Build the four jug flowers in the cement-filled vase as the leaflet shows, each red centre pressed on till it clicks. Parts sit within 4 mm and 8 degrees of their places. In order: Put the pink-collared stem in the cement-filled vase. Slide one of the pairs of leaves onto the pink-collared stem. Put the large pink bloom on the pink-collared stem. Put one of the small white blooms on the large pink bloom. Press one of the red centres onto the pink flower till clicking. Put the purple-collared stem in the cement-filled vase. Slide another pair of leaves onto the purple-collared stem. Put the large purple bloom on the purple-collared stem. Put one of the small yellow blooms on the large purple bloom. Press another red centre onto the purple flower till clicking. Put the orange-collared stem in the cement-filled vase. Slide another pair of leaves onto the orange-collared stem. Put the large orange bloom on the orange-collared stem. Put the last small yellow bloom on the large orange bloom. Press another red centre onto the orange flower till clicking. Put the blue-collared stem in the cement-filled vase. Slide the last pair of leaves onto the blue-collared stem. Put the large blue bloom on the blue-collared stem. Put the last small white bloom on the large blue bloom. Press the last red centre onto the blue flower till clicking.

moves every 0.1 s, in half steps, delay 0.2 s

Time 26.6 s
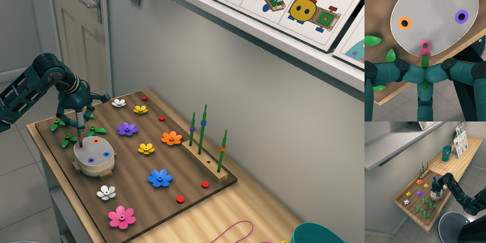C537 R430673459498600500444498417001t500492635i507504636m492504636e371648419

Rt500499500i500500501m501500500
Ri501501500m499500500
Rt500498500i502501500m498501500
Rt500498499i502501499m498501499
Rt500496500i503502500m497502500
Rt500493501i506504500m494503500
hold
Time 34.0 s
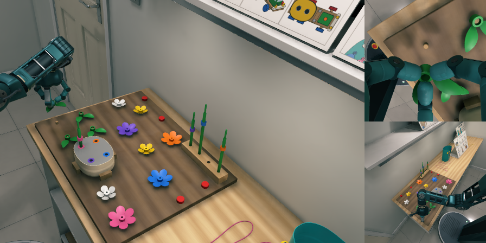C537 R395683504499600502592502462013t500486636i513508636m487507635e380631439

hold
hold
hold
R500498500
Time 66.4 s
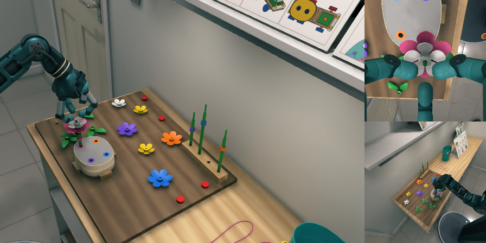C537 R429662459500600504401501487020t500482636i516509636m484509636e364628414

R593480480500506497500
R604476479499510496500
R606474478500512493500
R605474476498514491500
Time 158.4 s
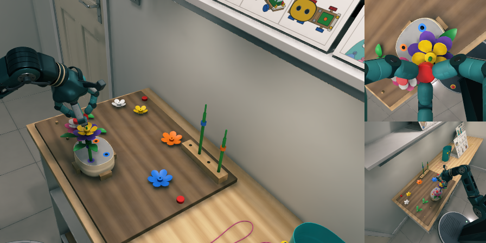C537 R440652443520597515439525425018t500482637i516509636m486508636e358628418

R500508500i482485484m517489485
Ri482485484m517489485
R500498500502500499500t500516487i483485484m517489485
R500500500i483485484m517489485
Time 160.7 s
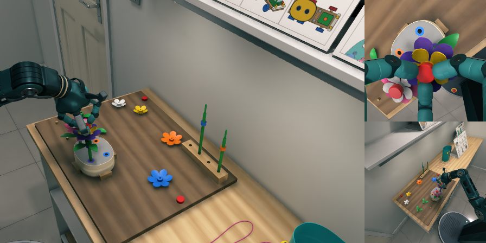C537 R441659443521596516439526425018t500482636i516509636m486508636e355627418

R498514501498500501500i483484484m516489486
R498516501i483484484m516489486
R500516500i483484484m516489486
R500516500i483484484m516489486
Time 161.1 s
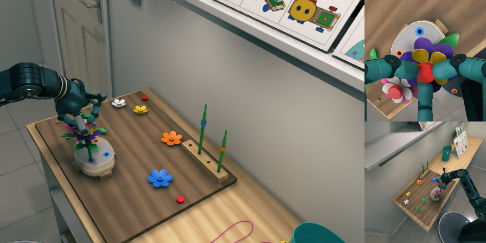C537 R441659443522596516439526425018t500482636i516509636m486508636e355627418

Ri483484484m515489487
R498510501i483484484m515489487
R497504500i483484484m515489487
R500500500i483484484m515489487
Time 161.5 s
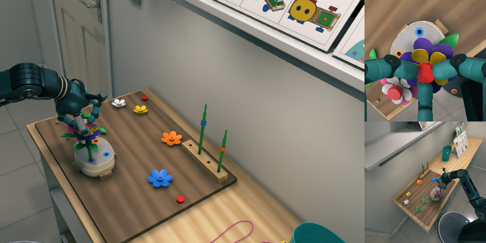C537 R441660443522596516439526425019t500482636i516509636m486508636e355627418

Ri483484484m515489487
Ri483484484m515489487
Ri483484484m515489487
Ri483484484m515489487
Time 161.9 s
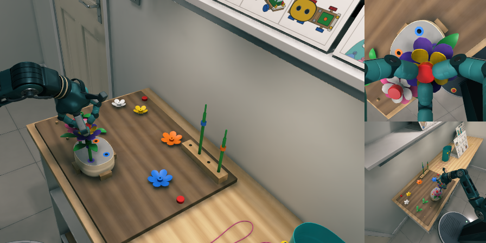C537 R441660443521596515439525425018t500482636i516509636m486508636e355627418

R499500506496500501500t500516488i483484483m515489486
R500496513487498500500i483484483m515489486
R501494514486498498500t500515489i483484484m515489487
R500496510492500499500i483484483m515489487
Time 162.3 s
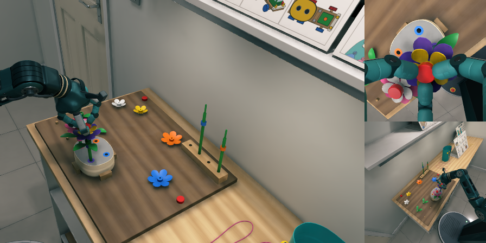C537 R441660444521597513439523424018t500482636i516509636m486508636e355627417

R501502504496500501500i483484483m515489487
R500506500t500516488i483484483m515489487
R499506496i483484483m515489487
R500504490t500515489i483483483m515489487
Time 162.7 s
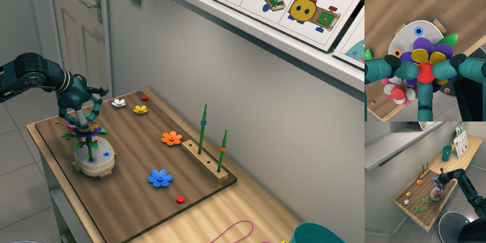C537 R441659446521597507440519423018t500482636i516509636m486508636e356628416

R500502490i483483483m515489487
Ri483483483m515489487
Ri483483482m515489487
Ri483483482m515489487
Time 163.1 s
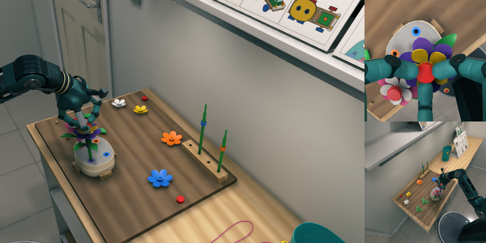C537 R441660444522597507440519423018t500482636i516509636m486508636e356628416

Rt500514490i482485483m514490488
Rt500507496i491492493m507495495
Rt500499500i499500500m501500500
Ri501500500m499500500
Rt500498500i502501500m498501500
Rt500497500i502501500m498501500
Rt500496500i503502500m497502500
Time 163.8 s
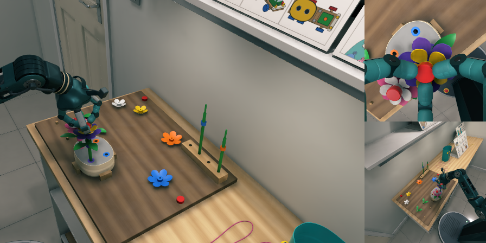C537 R441660444521597507440519423020t500481636i516509637m485509636e356628416

Rt500496500
Rt500498500m497502500
hold
hold
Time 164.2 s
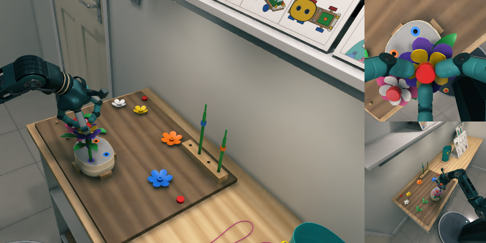C537 R441660444521597507440519422027t500477636i519511636m482510636e356628416

R500494500t500501501
R500484500
R500480500
R500480500
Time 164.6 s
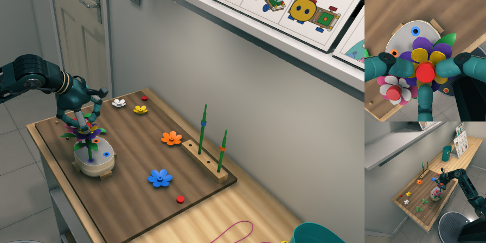C537 R441659444521597507440519422029t500477636i520511637m481511636e356628416

R500486500
hold
hold
R503496500t500501500i499500500
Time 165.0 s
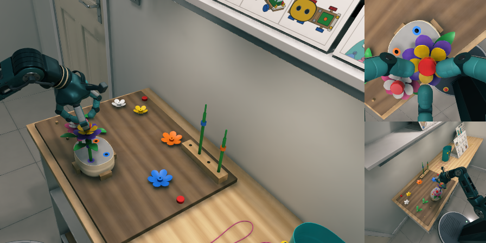C537 R441655444521597507440519423029t500478637i520511637m481511636e358628417

R506484501
R514470502t500504498i495497497m505497497
R537460502500506500500t500502500i498499500m502499500
R561456504502510499500t500502499i497498499m503498499
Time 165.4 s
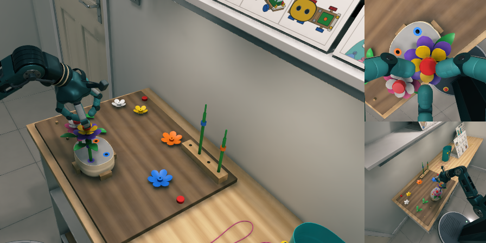C537 R442653444521597507440519423027t500478637i519511636m481511636e359628417

R577460509502516499500t500506497i492496496m507496496
R586466510502520499500t500500499i499499500m501500500
R588468511503522498500t500503499i495497498m505497498
R587470509503520498500t500498502i503502503m497502503
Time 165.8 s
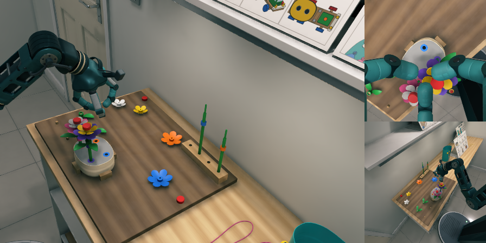C537 R455644445523597506433520429015t500484634i513507634m487508633e374628419

R582470509502518496500t500499502
R573472507502516496500
R555480506502510499500
R538488504
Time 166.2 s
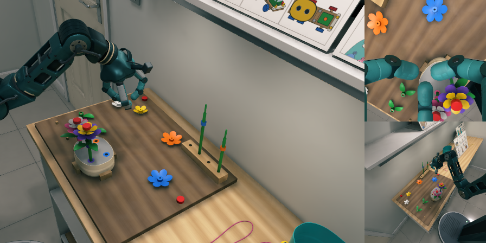C537 R474638447525597504424522439018t500482636i514508636m485509636e392625423

R518494501
hold
hold
hold
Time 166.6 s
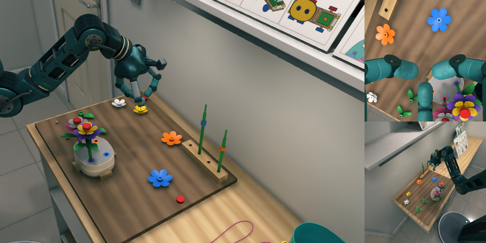C537 R481636448525597504422522442020t500482636i515509636m484509636e400622425

hold
R500504500
R500512500e498512501
R500524500e500526500
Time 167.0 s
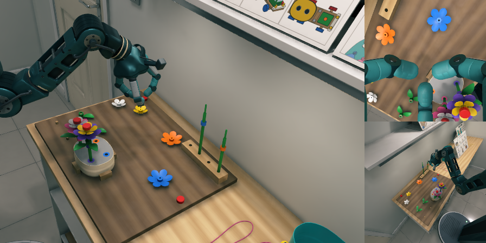C537 R480636448525597504422523442020t500482636i515509636m484509636e400622425

R500536500e500538500
R500544500e497542500
R500552500e494544499
R500548500e496542501
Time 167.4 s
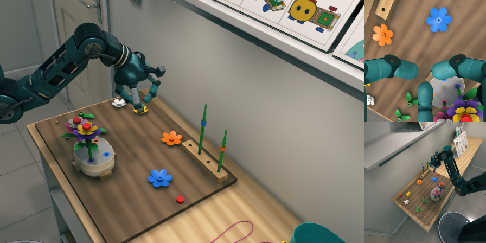C537 R480642448525597504422523442020t500482636i515509636m484509636e399627425

R500542500e498542501
R500540500e500542500
R500540500e500542500
R500540500e498542501
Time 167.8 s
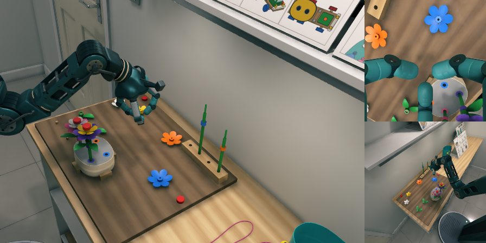C537 R480652448525597504422523442020t500482636i515509636m484509636e399636424

R500542500e498542501
R500542500e500542500
R500540500e501542502
R500538500e501542502
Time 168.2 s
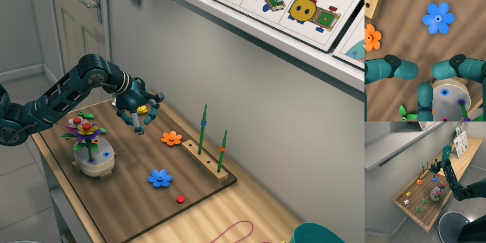C537 R480661448525597504422523442020t500482636i515509636m484509636e399645424

R500540500e500542500
R500542500e498542501
R500540500e500540500
R500530500e504538502
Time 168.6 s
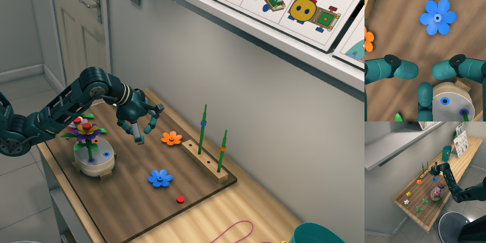C537 R480670448525597504422523442020t500482636i515509636m484509636e399655424

R500518500e507528502
hold
hold
hold
